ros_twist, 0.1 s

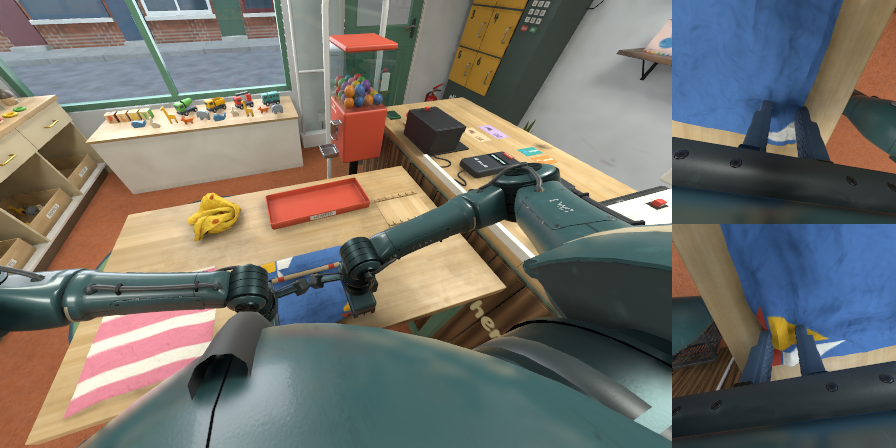R 297 -144 813, 0 0 -100, 100 -6 0, 25. L 306 50 813, 0 0 -100, -100 6 0, 26. Base. Head -20 48. Camera 102 -27 1361, 63 -23 -74, -34 -94 0

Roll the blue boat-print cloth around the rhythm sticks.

right_twist: {linear: {x: 0.014, y: 0.001, z: 0.000}, angular: {x: 0.00, y: 0.00, z: 0.00}}
right_gripper: {position: 0.021}
left_twist: {linear: {x: 0.013, y: 0.000, z: 0.000}, angular: {x: 0.01, y: 0.02, z: 0.00}}
left_gripper: {position: 0.022}
cmd_vel: {linear: {x: 0.000, y: 0.000}, angular: {z: 0.00}}
head: {pan: 0.00, tilt: 0.00}
